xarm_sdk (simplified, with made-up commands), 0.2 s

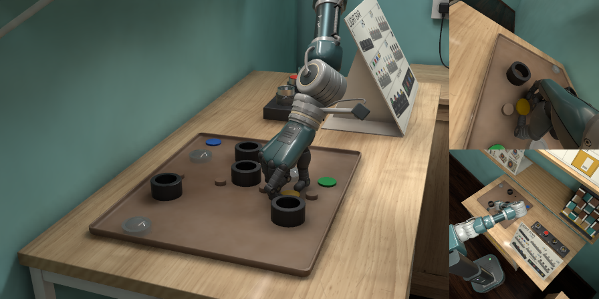R 378 -430 -1, 1 -1 -100, 99 -14 1, 22, tips 16 21 106, 17 72 107, 6 45 63, -10 43 56, -22 41 52. Base. Camera 1167 64 494, -71 -58 -39, -62 78 -3
arm.set_servo_cartesian([377.8, -430.4, -0.9, 179.5, 0.5, 82.0])
arm.set_gripper_position(197)
arm.move_thumb(15.8, 21.0, 105.8)
arm.move_index(16.9, 71.9, 106.6)
arm.move_middle(6.2, 44.7, 63.2)
arm.move_ring(-10.4, 42.7, 56.4)
arm.move_little(-22.0, 41.0, 51.5)
base.move(0.0, 0.0, 0.0)

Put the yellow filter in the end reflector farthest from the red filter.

arm.set_servo_cartesian([378.1, -430.7, -1.5, 179.6, 0.6, 82.0])
arm.set_gripper_position(240)
arm.move_thumb(15.9, 17.6, 106.8)
arm.move_index(15.9, 77.9, 107.6)
arm.move_middle(6.2, 42.7, 70.2)
arm.move_ring(-10.4, 41.7, 60.4)
arm.move_little(-21.9, 40.2, 55.3)
base.move(-0.1, 0.0, 0.0)
